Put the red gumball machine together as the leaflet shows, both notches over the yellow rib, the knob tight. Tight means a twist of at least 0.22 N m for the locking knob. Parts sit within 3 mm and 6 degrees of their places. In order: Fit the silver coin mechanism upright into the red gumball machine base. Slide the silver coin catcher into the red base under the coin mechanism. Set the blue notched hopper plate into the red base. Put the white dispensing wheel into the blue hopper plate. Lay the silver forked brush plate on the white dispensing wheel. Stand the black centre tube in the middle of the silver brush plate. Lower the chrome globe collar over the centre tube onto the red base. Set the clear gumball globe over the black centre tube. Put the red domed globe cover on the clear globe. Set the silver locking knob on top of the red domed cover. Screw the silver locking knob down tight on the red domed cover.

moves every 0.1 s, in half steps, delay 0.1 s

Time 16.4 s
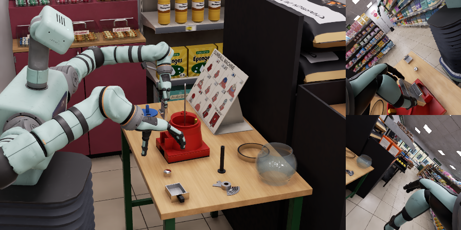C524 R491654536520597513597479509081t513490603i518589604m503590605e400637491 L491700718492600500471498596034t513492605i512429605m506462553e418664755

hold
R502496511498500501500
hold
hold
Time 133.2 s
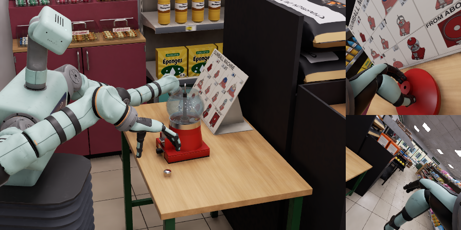C524 R489653536520597511597479508081t513490603i518589604m503590605e399637488 L513746796500600500441500420040t513487605i518434605m503434605e444698728

Lm500505500
L499496498t500495500i500505500m500505500
Lt500495500m500505500
Lt500498500i500505500m500505500
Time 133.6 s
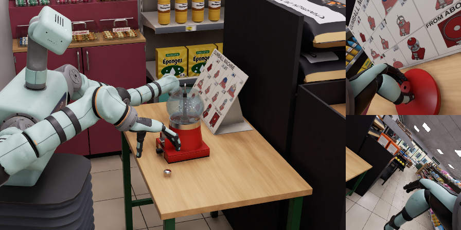C524 R489653536520597511597479508081t513490603i518589604m503590605e399637488 L513746796500600500441500420028t513481605i518441605m503441605e444698728

Lt500501500i500505500m500505500
Li500505500m501500500
Lt500494499i499501500m500501500
Lt501486497i499503499m500502499
Lt501481495i499507497m500504498
hold
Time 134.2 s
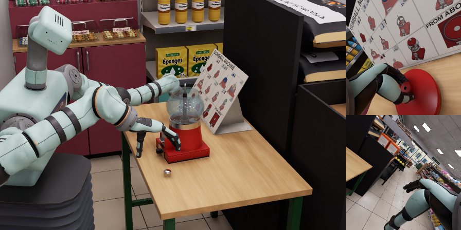C524 R489653536520597511597479508081t513490603i518589604m503590605e399637488 L513746796500600500441500420024t513480605i518444606m503443605e444698728

L497486499t500489497i500506498
L497466499
L496444493499506498500
L492426479498514497500
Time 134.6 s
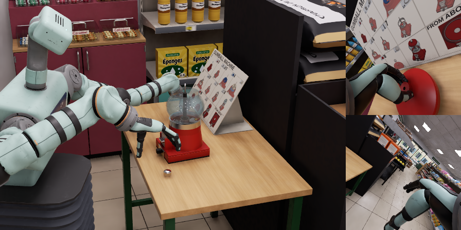C524 R489653536520597511597479508081t513490603i518589604m503590605e399637488 L513743796500600500441500420021t513477604i518445605m503443605e444699728

L486430455497522495500t500489497i500506498m500506498
L477448425496530493500t500487496i500507498
L471462407495536491500t500486496i499508498m500507498
L471466403493538493500
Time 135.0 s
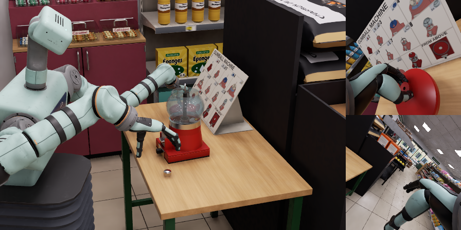C524 R489653536520597511597479508081t513490603i518589604m503590605e399637488 L510730787504600498429501430021t513477604i518446604m503443605e440707724

L474470415494536494500m501507498
L479476435495528496500
L487484459494516499500
L493490481496508500500
